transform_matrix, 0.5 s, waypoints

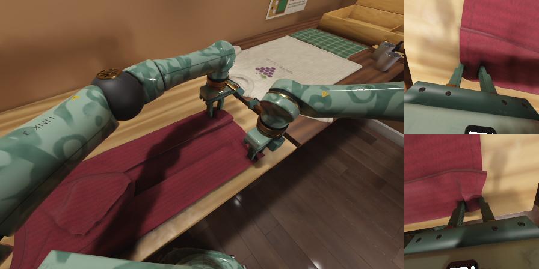R 461 -137 16, 0 0 -100, 63 -77 0, 33. L 634 2 16, 0 0 -100, -63 78 0, 34. Base. Head 6 53. Camera 196 8 436, 60 6 -80, 10 -99 0
right matrix: 0.774 0.633 0.005 0.461 0.633 -0.774 -0.001 -0.137 0.003 0.004 -1.000 0.016; gripper: 0.033
left matrix: -0.777 -0.629 0.004 0.634 -0.629 0.777 0.001 0.002 -0.004 -0.002 -1.000 0.016; gripper: 0.034
base: 0.000 0.000 0.000
head: 0.101 0.921

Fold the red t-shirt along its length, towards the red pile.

right matrix: 0.773 0.635 -0.004 0.455 0.635 -0.773 0.001 -0.131 -0.003 -0.003 -1.000 0.013; gripper: 0.019
left matrix: -0.776 -0.631 0.002 0.629 -0.631 0.776 0.002 0.009 -0.003 0.000 -1.000 0.013; gripper: 0.020
